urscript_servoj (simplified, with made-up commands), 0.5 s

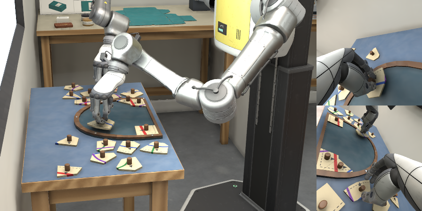R joints 90 65 -105 115 -119 30 -133, 543 -149 48, 1 0 -100, 76 64 0, 30, tips 15 27 134, 26 74 136, 6 74 136, -11 44 71. L joints 48 26 -51 104 17 -110 90, 664 121 45, 1 0 -100, -84 -54 0, 6, tips 16 -37 134, 26 -60 136, 7 -60 135, -11 -45 64. Torso joints 660. Base. Camera 1172 1553 679, -41 -84 -36, -90 44 1
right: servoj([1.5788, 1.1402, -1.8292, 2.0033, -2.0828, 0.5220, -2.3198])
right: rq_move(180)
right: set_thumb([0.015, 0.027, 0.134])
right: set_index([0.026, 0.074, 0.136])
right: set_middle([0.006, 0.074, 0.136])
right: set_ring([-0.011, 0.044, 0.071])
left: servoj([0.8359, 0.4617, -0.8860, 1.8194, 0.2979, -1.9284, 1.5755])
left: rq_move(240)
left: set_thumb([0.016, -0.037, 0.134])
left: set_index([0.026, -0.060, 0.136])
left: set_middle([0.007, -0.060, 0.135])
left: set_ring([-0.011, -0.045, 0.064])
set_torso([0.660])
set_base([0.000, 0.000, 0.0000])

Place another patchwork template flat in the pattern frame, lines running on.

right: servoj([1.5762, 1.1354, -1.8249, 2.0035, -2.0883, 0.5269, -2.3126])
left: servoj([0.8327, 0.4653, -0.8851, 1.8210, 0.2971, -1.9254, 1.5735])
left: rq_move(255)
left: set_thumb([0.016, -0.043, 0.132])
left: set_index([0.025, -0.056, 0.135])
left: set_middle([0.007, -0.057, 0.134])
set_base([0.000, 0.000, 0.0002])
